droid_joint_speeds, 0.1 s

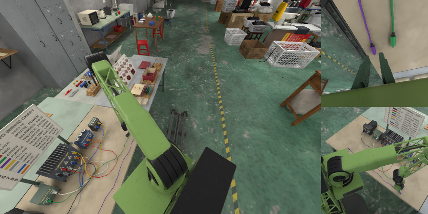R joints 15 74 140 22 -48 36, 534 -195 40, 13 -32 -94, 92 39 0, 24. Torso joints 924. Base. Camera -12 133 1062, 40 -52 -75, -79 -61 0

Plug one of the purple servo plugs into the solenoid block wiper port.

[0.00, 0.07, -0.05, 0.01, 0.00, 0.04, 0.77, 0.000, 0.000, 0.000, 0.00]
